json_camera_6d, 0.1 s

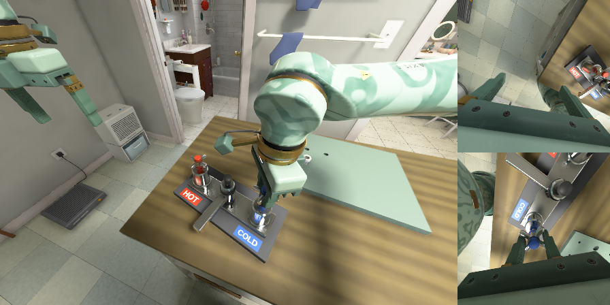R 78 87 325, 1 73 69, -16 -68 72, 34. L -339 -73 322, 0 73 68, 100 6 -6, 110. Base. Camera 441, 0 -73 -69
{"right": {"position": [0.078, 0.087, 0.325], "rotation": [-0.987, 0.119, -0.112, -0.163, -0.677, 0.718], "gripper": 0.034}, "left": {"position": [-0.339, -0.073, 0.322], "rotation": [0.083, -0.683, 0.726, 0.997, 0.057, -0.060], "gripper": 0.110}, "base": [0.000, 0.000, 0.000]}

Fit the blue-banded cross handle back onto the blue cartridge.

{"right": {"position": [0.079, 0.089, 0.328], "rotation": [-0.987, 0.118, -0.112, -0.163, -0.673, 0.721], "gripper": 0.024}, "left": {"position": [-0.339, -0.073, 0.322], "rotation": [0.083, -0.683, 0.726, 0.997, 0.057, -0.060], "gripper": 0.110}, "base": [0.000, 0.000, 0.000]}
